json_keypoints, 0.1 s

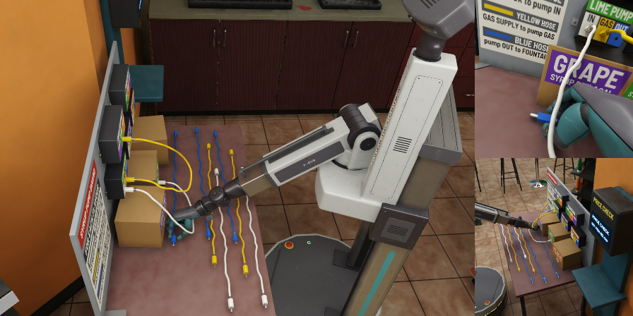R 609 333 767, 15 46 -87, 96 15 24, 20, tips 18 32 121, 24 66 123, 7 67 123, -8 31 78, -18 32 70. Base. Camera 164 1272 2095, 17 -73 -66, -96 -29 6
{"arm": {"points": [590.5, 277.8, 872.0, 589.6, 330.5, 762.4, 627.6, 336.2, 772.0], "thumb": [17.6, 31.9, 121.4], "index": [24.1, 66.1, 123.0], "middle": [6.6, 67.1, 122.8], "ring": [-8.2, 30.9, 77.9], "little": [-18.3, 32.1, 70.2]}, "base": [0.0, 0.0, 0.000]}

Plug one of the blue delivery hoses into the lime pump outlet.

{"arm": {"points": [590.9, 279.5, 871.2, 587.6, 331.3, 760.7, 631.3, 338.0, 772.0], "thumb": [13.1, 25.4, 122.4], "middle": [6.6, 67.0, 122.7], "ring": [-8.2, 30.8, 77.6], "little": [-17.5, 32.5, 69.7]}, "base": [0.1, 0.1, 0.000]}
